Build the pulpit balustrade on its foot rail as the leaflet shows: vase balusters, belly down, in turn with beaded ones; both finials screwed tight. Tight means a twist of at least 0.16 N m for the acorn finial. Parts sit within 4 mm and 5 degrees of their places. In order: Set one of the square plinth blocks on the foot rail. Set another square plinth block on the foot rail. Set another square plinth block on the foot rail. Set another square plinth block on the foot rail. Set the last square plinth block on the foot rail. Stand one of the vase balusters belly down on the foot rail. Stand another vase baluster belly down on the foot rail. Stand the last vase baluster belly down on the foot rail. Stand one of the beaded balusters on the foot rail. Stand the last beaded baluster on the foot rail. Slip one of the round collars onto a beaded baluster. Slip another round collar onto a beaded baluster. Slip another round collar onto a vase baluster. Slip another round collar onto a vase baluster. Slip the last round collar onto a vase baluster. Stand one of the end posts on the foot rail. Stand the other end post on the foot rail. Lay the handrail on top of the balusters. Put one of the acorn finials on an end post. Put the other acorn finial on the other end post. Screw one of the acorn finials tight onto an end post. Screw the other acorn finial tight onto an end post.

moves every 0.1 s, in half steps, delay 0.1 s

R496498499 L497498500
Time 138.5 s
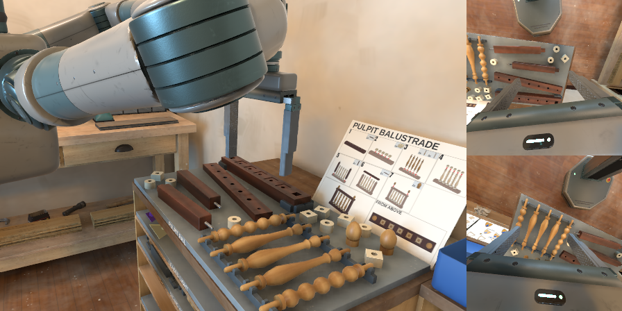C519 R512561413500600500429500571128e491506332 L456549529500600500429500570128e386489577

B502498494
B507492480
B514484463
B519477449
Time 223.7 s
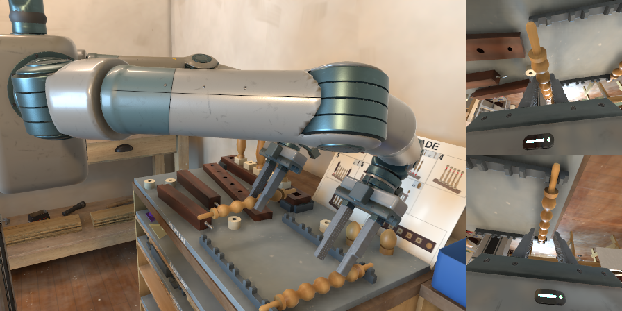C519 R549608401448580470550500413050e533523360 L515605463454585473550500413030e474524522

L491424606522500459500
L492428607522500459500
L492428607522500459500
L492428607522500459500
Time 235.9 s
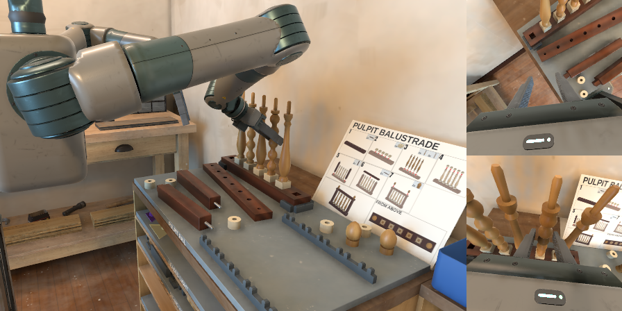C519 R537581534570559540550500413046e522501438 L458578578526597502509499400060e358504598

R477488483
R458480472
R438474455499500502500
R436474440497500503500e499468483
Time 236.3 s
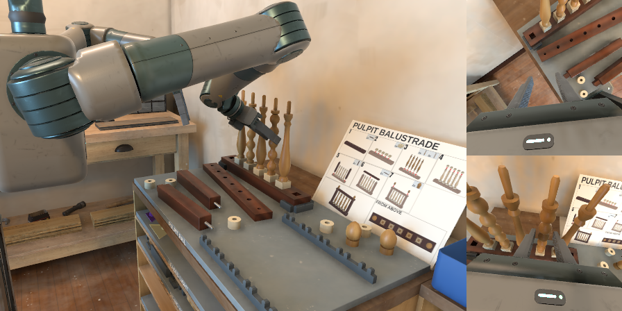C519 R533579531570559540550500413046e522500437 L458578578526597502508499400060e358504598

R456486425495500509500e507472464
R487506417492500512508e520484443
R527526407490500518500e533502415
R555542399487500521500e540512395
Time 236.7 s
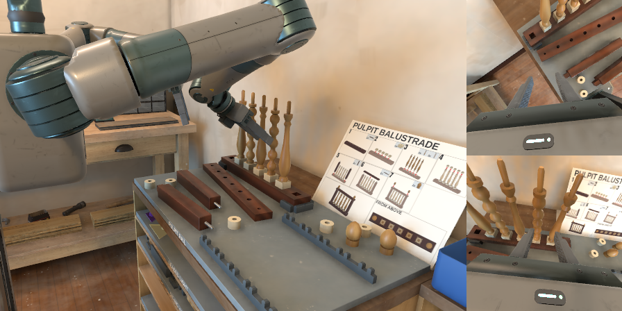C519 R526577520567563539550500413054e523495431 L457578578526597501508499400060e358504598

R570550397488500524500e541516379
R574554395486500525500e534520381
R574554395486500525500e527520383
R574552395486500525500e520520388
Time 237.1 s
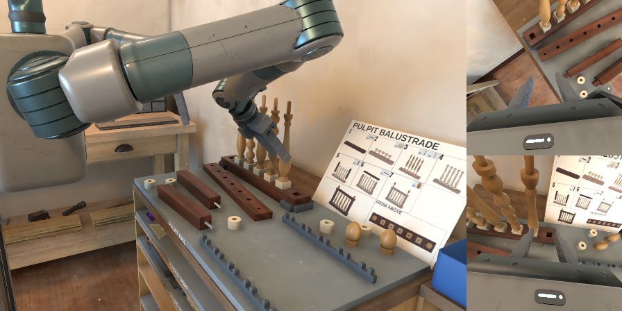C519 R539586501557575533550500413054e530497412 L458578578526597502508499400060e358504598

R574554395486500525500e515522394
R576552396488500524500e508518404
R577554395488502524500
R575554398488500524500
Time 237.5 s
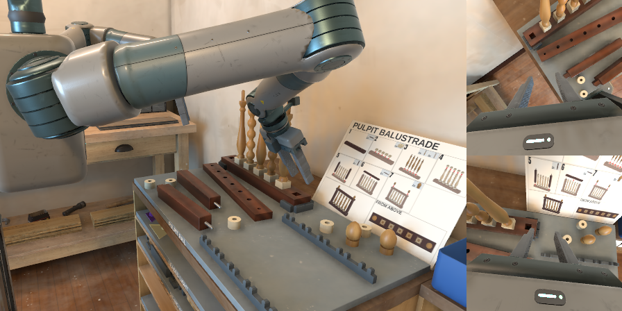C519 R552596484545585526550500414054e533500393 L458578578526597502508499400060e358504598

R568562406487500521500e507556427
R558570418490500518500e507562446
R538570443492500512500e508560470
R523560467e507544492
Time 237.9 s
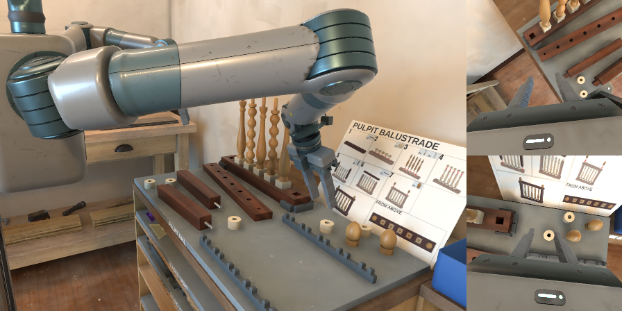C519 R564607469534592520550500413054e534508379 L458578578526597502509499400060e358504598

R507538485497500503500
hold
hold
hold
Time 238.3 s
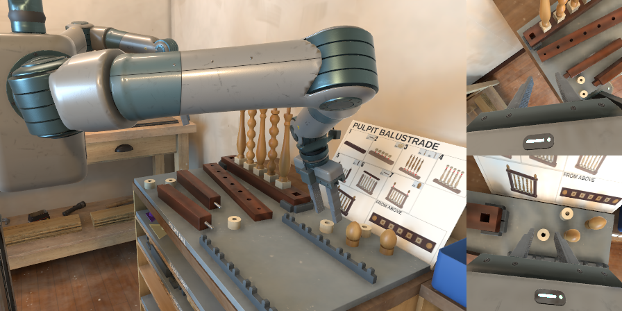C519 R566614466532593518550500414054e535513378 L458578578526597502509499400060e358504598

hold
R498516499
R498534499
R497546497
R498544499501500498500
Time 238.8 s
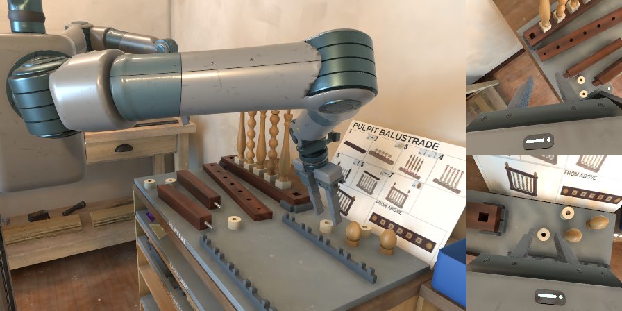C519 R566617466532593518550500413054e535515378 L458578578526597502509499400060e358504598

R497530497
hold
hold
R498498499500500500468
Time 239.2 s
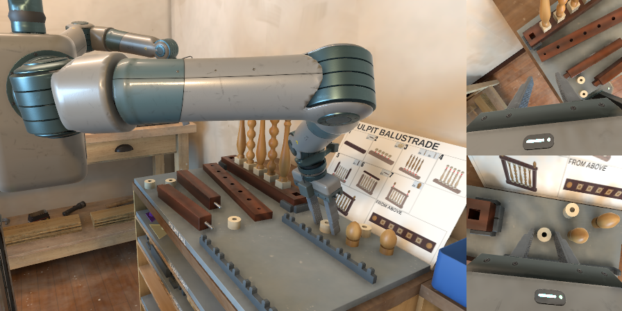C519 R566623466533593518550500413054e536519379 L458578578526597502508499400060e358504598

hold
hold
hold
hold
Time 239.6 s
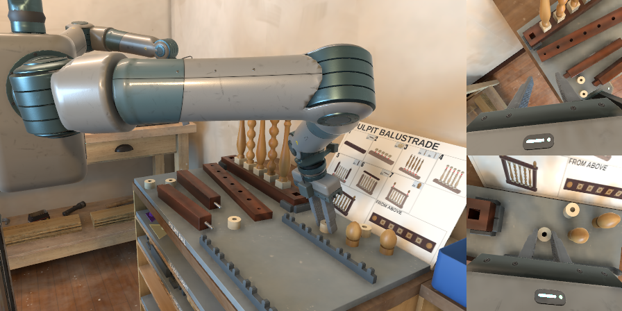C519 R566623466533593518550500413034e536519379 L458578578526597502509499400060e358504598

hold
R498472499 L493512478502502501489
R496442502e495462496 L489528454500502503500
R490404512e493442499 L482548423500504506500
R480384523e491432511 L477560404501506508500
R469376542e491430526 L475570391499508510500
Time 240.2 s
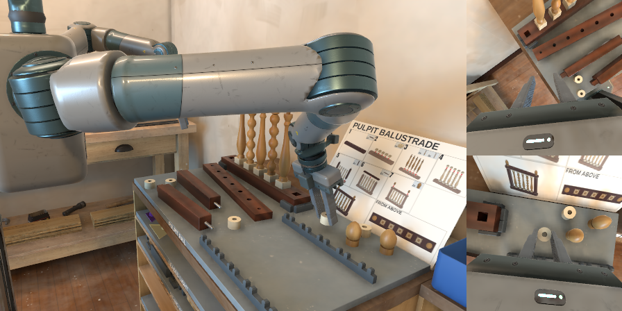C519 R566615467533593519550500413034e535514378 L457582572524597502508500400049e360504598

R457380556e490432542 L473574387499508510500e577520506
R453386567e490434555 L473576387498506509500e587528503
R449388572e488436560 L473576390498506509500
R446390575e483434562 L477582398499506507500
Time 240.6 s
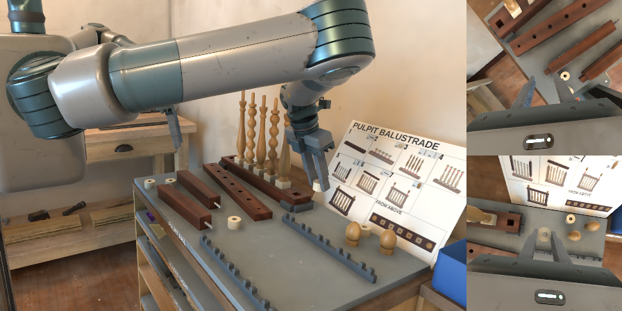C519 R559594475533593518550500413034e533501383 L453595553518598501503500400049e373506599

R445390574 L479588411499506507500
R446390572 L485580437
R447390573 L492564464
R446390575 L496538483
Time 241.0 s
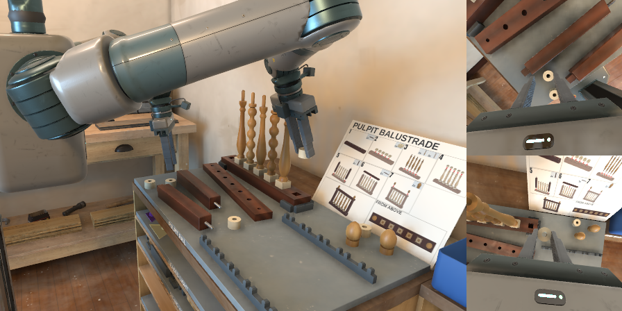C519 R550575488533593518550499413034e530490394 L450610538514599500500500400049e390512598

R445390576
R445390574e463442571
R446390572 L498500499
R447390573
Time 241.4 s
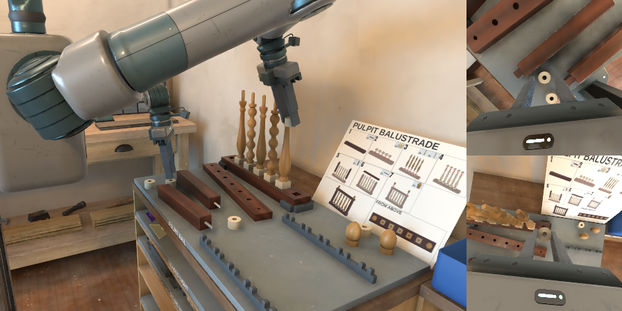C519 R541556502533593518550499413034e524480405 L449615536514599500500500400049e392516598

R449392575
R453394579
R459402581
R476422580
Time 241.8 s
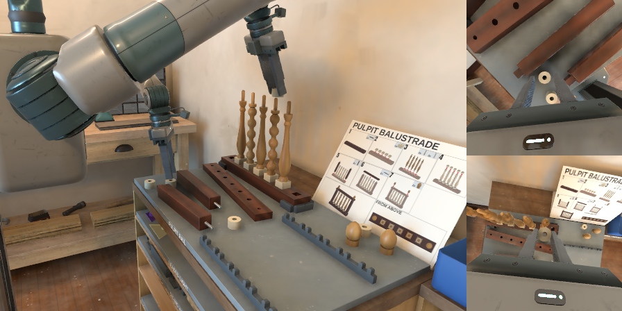C519 R532538515532593518550499413034e516471418 L449615536514599500500500400049e392516598

R492448570
R511482554
R524510536
R530544523
